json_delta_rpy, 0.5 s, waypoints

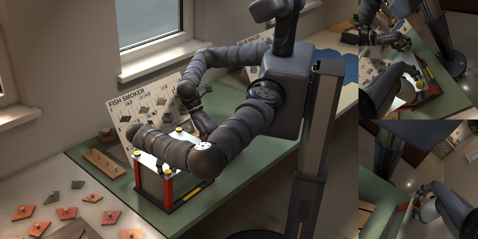R 266 108 185, 0 0 -100, -90 44 0, 33, tips 15 23 124, 24 71 125, 6 71 125, -10 41 65, -22 39 59. L 352 311 184, 0 1 -100, 42 91 1, 32, tips 15 -23 124, 24 -70 125, 6 -71 125, -10 -41 65, -22 -39 58. Base. Camera -74 1307 1062, 30 -79 -53, -94 -35 -1

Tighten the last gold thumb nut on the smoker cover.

{"right": {"position": {"x": -1.4, "y": 1.3, "z": -0.1}, "rotation": {"roll": 0.1, "pitch": 0.1, "yaw": 59.4}, "grip": 0.35, "thumb": {"thumb_x": 0.2, "thumb_y": 0.2, "thumb_z": 0.5}, "index": {"index_x": 0.0, "index_y": -0.1, "index_z": 0.0}, "middle": {"middle_x": 0.0, "middle_y": -0.7, "middle_z": -0.2}, "ring": {"ring_x": 0.0, "ring_y": 0.0, "ring_z": 0.9}, "little": {"little_x": 0.3, "little_y": 0.0, "little_z": -0.2}}, "left": {"position": {"x": -1.3, "y": 1.2, "z": -0.3}, "rotation": {"roll": -0.2, "pitch": -0.5, "yaw": 58.7}, "thumb": {"thumb_x": 0.1, "thumb_y": 0.4, "thumb_z": -0.8}, "index": {"index_x": 0.0, "index_y": -0.1, "index_z": 0.0}, "middle": {"middle_x": 0.0, "middle_y": 0.7, "middle_z": 0.0}, "ring": {"ring_x": 0.0, "ring_y": 0.0, "ring_z": 0.9}, "little": {"little_x": 1.0, "little_y": 0.0, "little_z": 1.6}}}
